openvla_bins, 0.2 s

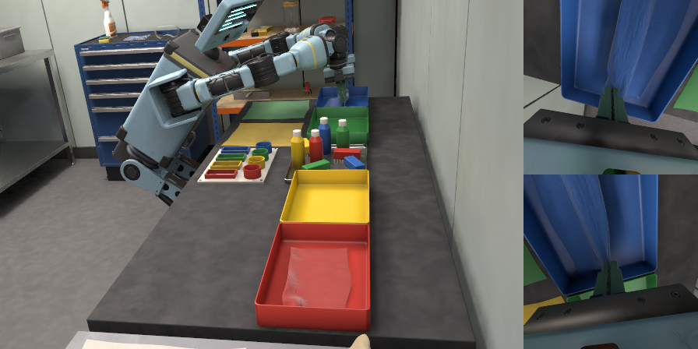R 311 -291 1998, 21 91 36, 96 -13 -24, 3. L 345 -371 2184, 21 90 38, -96 12 24, 2. Base. Camera 618, -8 -92 -39

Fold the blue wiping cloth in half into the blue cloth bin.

139 135 129 128 130 122 5 139 135 129 128 130 122 7 128 128 128
